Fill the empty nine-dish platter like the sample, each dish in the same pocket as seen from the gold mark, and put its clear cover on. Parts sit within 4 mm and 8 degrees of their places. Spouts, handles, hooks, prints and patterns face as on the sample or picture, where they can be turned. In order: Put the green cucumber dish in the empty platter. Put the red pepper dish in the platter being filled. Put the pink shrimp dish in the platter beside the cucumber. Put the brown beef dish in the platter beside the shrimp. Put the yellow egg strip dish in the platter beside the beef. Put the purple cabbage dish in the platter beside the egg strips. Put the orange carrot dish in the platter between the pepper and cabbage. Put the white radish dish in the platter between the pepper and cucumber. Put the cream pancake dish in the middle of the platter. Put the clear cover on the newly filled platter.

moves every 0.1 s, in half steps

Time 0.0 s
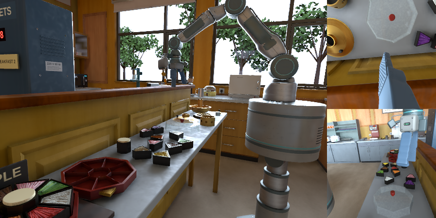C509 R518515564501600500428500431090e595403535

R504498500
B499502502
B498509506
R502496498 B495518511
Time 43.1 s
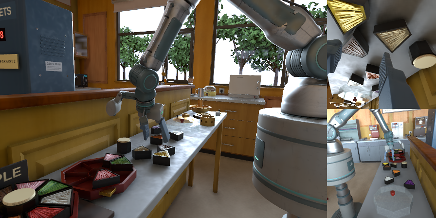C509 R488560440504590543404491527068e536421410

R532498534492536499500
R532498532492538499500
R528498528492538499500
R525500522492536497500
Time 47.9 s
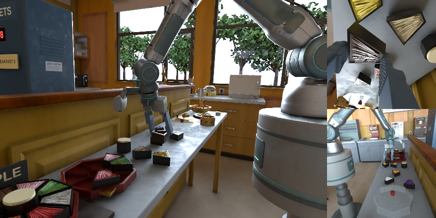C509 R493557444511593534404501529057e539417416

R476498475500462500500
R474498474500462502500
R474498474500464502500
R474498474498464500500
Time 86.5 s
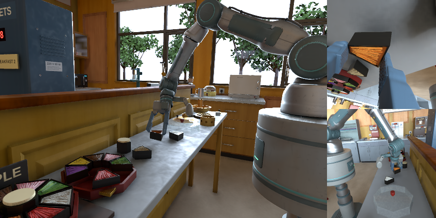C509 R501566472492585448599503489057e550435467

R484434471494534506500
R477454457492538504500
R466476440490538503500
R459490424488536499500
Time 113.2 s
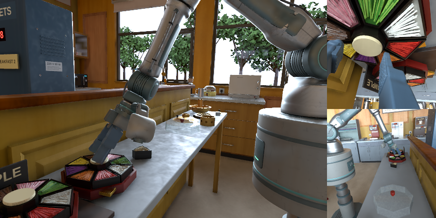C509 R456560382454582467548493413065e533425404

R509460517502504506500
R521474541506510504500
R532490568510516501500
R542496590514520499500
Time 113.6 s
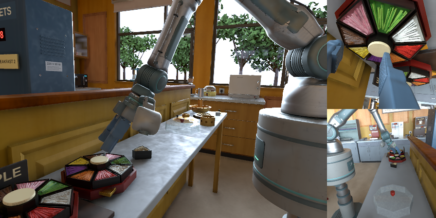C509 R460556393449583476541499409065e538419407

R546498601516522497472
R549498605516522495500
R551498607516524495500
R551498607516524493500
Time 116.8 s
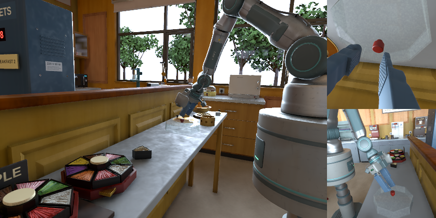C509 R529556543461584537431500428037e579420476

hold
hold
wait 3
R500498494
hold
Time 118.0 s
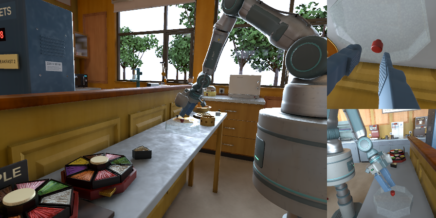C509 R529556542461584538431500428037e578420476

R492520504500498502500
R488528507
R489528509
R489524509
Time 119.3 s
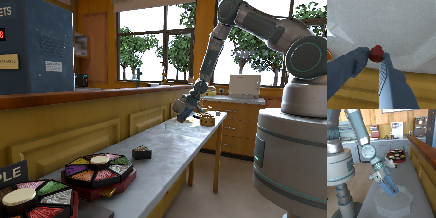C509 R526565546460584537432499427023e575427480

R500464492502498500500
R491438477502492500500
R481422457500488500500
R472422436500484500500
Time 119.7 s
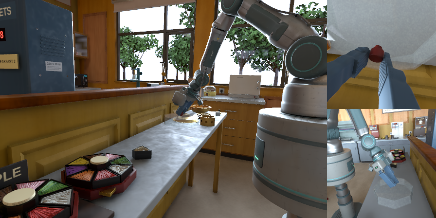C509 R524554541458584535435500424023e577419474

R465436420500482500500
R460460406500480500500
R458478400500478500500
R455492397500478500500
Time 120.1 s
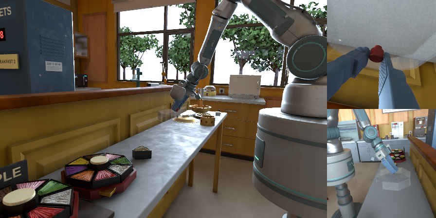C509 R514544521453584529448500414023e575410463

R453496397498478500500
R453498397500476500500
R455498397500476500500
R455500395500478502500
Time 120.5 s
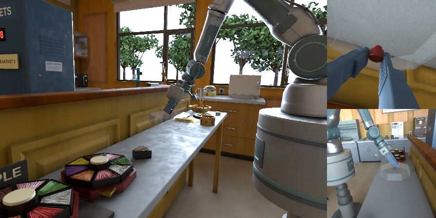C509 R504544499450584520463500407023e570407455

R455498397498478502500
R455498397498478500500
R455496397500476500500
R455498397500476500500
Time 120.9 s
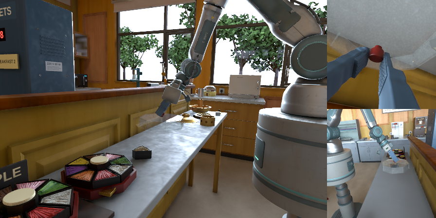C509 R494544478447584512479500402023e564405446

R455498397500478500500
R455498397500478500500
R457496396500478502500
R457496396498478502500
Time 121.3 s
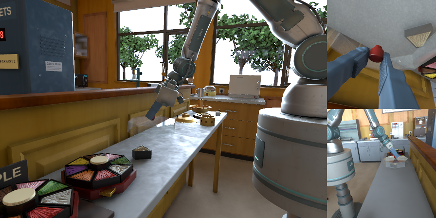C509 R486545459446584505492500400023e559405437

R457496396498478500500
R456498399500476500500
R458498398500476500500
R458496398498478502500
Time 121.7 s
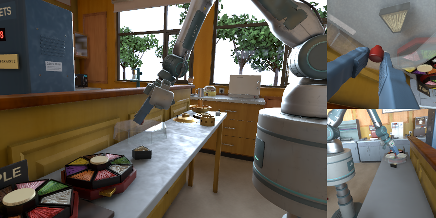C509 R475545435446584494511500401023e554406427

R458496398498478502500
R458498398500478500500
R458496400500478500500
R458496400500478502500
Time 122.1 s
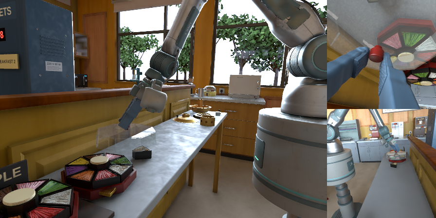C509 R466545414448584486527500404023e549408417

R460496400498478502500
R458496400498478500500
R460498404500478500500
R467506418500478500500
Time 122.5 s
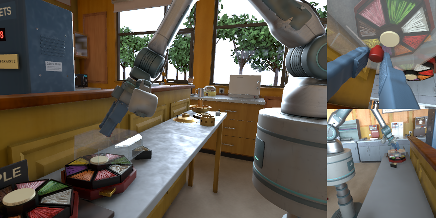C509 R456545393451584477542500409023e544412408

R476514437500482502500
R486522465498488502500
R495524486
R500514498
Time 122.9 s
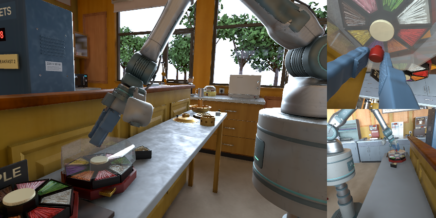C509 R453550386452584473549500413023e539417404

R504504502500500500500
hold
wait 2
R504496502
R506496504
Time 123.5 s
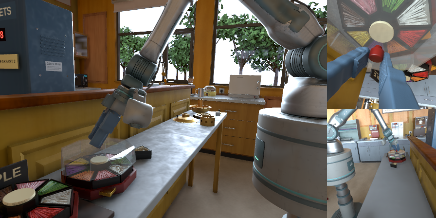C509 R453551386452584473549500413023e538418404

R506496506
hold
R504496502
hold
hold
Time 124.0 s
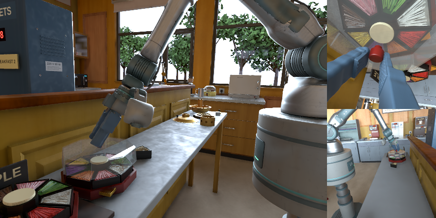C509 R454551386452584473549500413023e539418405

R502502500
R500508500
R502516500500502500500
R502520500
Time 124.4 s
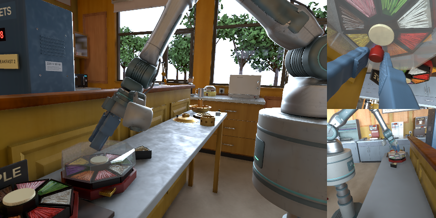C509 R453554386452584473548499412023e537419404

R504522500
R504518500
R504510502
R504506502
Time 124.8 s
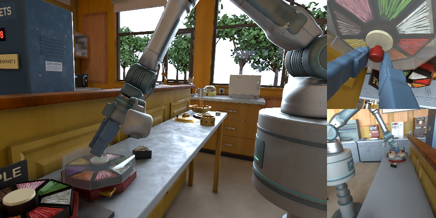C509 R453558386452584474548500412023e535422404

hold
hold
hold
R502498500500500500517
hold
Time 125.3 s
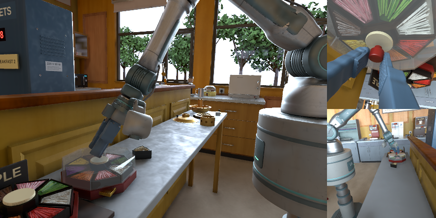C509 R453558386453584473548499412023e535423404

hold
hold
R504496502
R506496500
R510486501
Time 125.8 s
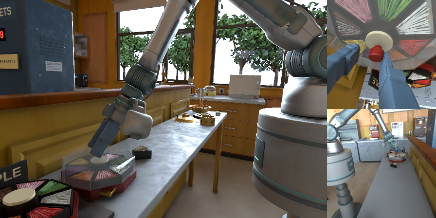C509 R453558386453584473548499412040e535422404

R516472505
R527452512500500502530
R535430520
R542416523
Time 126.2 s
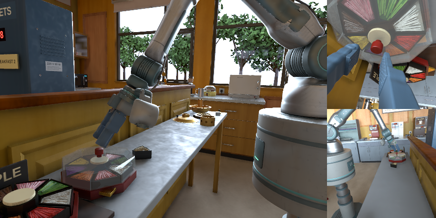C509 R458549388452583474548500412041e541414406

R546410523
R541420521
R533436516
R523460511
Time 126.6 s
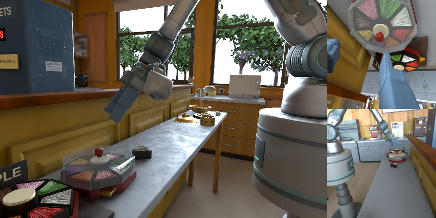C509 R466532392452583473548500412070e555402408

R510482505
R504496502
hold
hold
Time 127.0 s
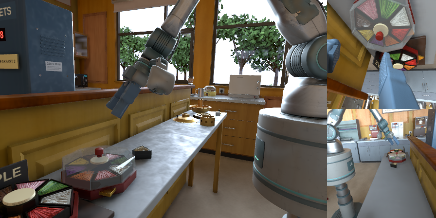C509 R467530393452584473548500412070e557401408

hold
hold
hold
hold
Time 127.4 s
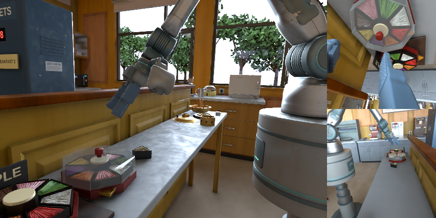C509 R467530393452584473548500412070e557401408

hold
hold
hold
hold
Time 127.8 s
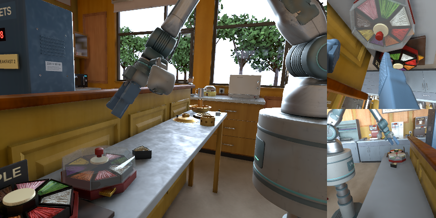C509 R467530393452584473548500412070e557401408

done
